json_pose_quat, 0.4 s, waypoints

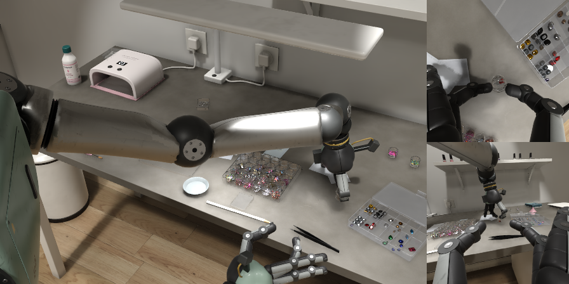R 554 112 91, 81 56 18, 58 -82 -1, 40, tips 0 -30 145, 23 99 133, 0 28 146, -23 99 133. L 765 268 22, 16 -8 -98, -25 -97 4, 19, tips 0 21 129, 23 -99 132, 0 -16 130, -23 -101 131. Camera 283 -529 860, 17 78 -60, 97 -24 -4
{"right": {"position": [0.554, 0.112, 0.091], "rotation": [0.235, -0.613, -0.189, -0.730], "gripper": 0.040, "thumb": [0.000, -0.030, 0.145], "index": [0.023, 0.099, 0.133], "middle": [0.000, 0.028, 0.146], "ring": [-0.023, 0.099, 0.133]}, "left": {"position": [0.765, 0.268, 0.022], "rotation": [0.032, 0.988, -0.123, 0.085], "gripper": 0.019, "thumb": [0.000, 0.021, 0.129], "index": [0.023, -0.099, 0.132], "middle": [0.000, -0.016, 0.130], "ring": [-0.023, -0.101, 0.131]}}

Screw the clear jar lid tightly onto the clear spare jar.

{"right": {"gripper": 0.041, "thumb": [0.000, -0.030, 0.144], "index": [0.023, 0.102, 0.129], "ring": [-0.023, 0.102, 0.129]}, "left": {"position": [0.767, 0.267, 0.026], "rotation": [0.029, 0.991, -0.122, 0.050], "gripper": 0.017, "thumb": [0.000, 0.020, 0.128], "index": [0.023, -0.102, 0.130], "middle": [0.000, -0.015, 0.130], "ring": [-0.023, -0.101, 0.130]}}
